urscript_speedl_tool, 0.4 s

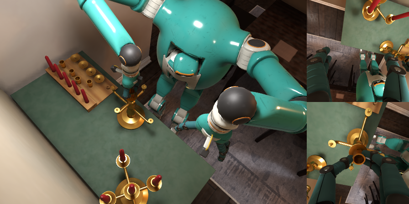R -23 749 445, 0 100 1, 39 -1 92, 18, tips 0 -18 145, 12 17 146, -12 18 147. L 195 572 182, 0 100 0, -85 0 52, 126, tips 0 75 145, 12 -74 147, -12 -74 147. Base. Camera 1014, 9 88 47, 100 -10 0

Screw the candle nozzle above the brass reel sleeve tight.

speedl(in_tool([0.003, 0.002, 0.000, 0.00, 0.00, 0.69]), a=5) # right
rq_move(248) # right
set_thumb([0.000, 0.000, 0.000]) # right
set_index([0.000, 0.000, 0.000]) # right
set_middle([0.000, -0.003, -0.002]) # right
speedl(in_tool([0.000, 0.000, 0.000, 0.00, 0.00, 0.00]), a=5) # left
rq_move(0) # left
set_thumb([0.000, 0.000, 0.000]) # left
set_index([0.000, 0.000, 0.000]) # left
set_middle([0.000, 0.000, 0.000]) # left
set_base([0.000, 0.000, 0.000])
